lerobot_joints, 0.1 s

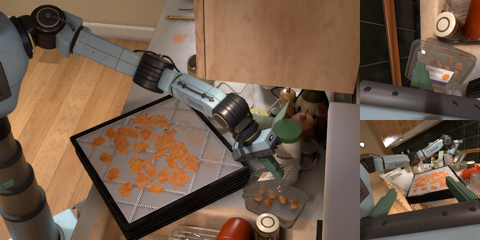R joints 29 34 -20 120 -66 64 -39, 360 -59 278, -7 100 -7, 99 6 -10, 110. L joints 64 38 -32 49 31 -67 112, 679 534 151, 57 29 -76, -69 -33 -64, 0. Torso joints 362. Camera 1372 -139 1291, -62 36 -70, 54 84 -5
{"right_j1.pos": 28.7, "right_j2.pos": 34.1, "right_j3.pos": -19.7, "right_j4.pos": 120.3, "right_j5.pos": -66.1, "right_j6.pos": 64.1, "right_j7.pos": -38.6, "right_grip.pos": 100, "left_j1.pos": 64.0, "left_j2.pos": 37.8, "left_j3.pos": -31.6, "left_j4.pos": 48.9, "left_j5.pos": 31.1, "left_j6.pos": -66.7, "left_j7.pos": 112.1, "left_grip.pos": 0, "t1.pos": 362.1}

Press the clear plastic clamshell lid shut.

{"right_j1.pos": 28.7, "right_j2.pos": 34.1, "right_j3.pos": -19.7, "right_j4.pos": 120.3, "right_j5.pos": -66.0, "right_j6.pos": 64.2, "right_j7.pos": -38.7, "right_grip.pos": 100, "left_j1.pos": 63.8, "left_j2.pos": 34.9, "left_j3.pos": -31.5, "left_j4.pos": 39.9, "left_j5.pos": 29.8, "left_j6.pos": -54.9, "left_j7.pos": 109.4, "left_grip.pos": 0, "t1.pos": 362.1}
